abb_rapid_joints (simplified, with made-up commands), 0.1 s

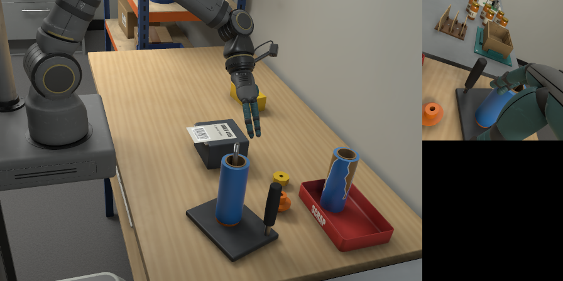R joints -12 20 -21 104 139 -61 -48, 469 -172 201, 25 -15 -96, -39 -92 4, 80, tips 13 -6 104, 20 86 105, 6 86 105. Torso joints 573. Base. Camera 71 -968 707, 30 79 -54, 95 -30 8
MoveAbsJ [-12.1,19.6,-21.4,104.1,139.0,-60.8,-48.0], v10, fine, tool0;
g_MoveTo 79.8;
Set_thumb [12.6,-6.5,104.1];
Set_index [20.5,86.1,105.3];
Set_middle [5.7,85.7,104.8];
Set_torso [573.0];
Set_base [0.0,0.0,0.0];

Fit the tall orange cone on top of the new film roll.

MoveAbsJ [-3.3,33.9,-18.4,91.1,145.4,-57.6,-62.6], v600, fine, tool0;
g_MoveTo 79.9;
Set_thumb [12.7,-6.5,104.1];
Set_index [20.3,85.9,105.2];
Set_middle [5.8,85.8,104.8];
Set_base [0.1,0.1,0.0];
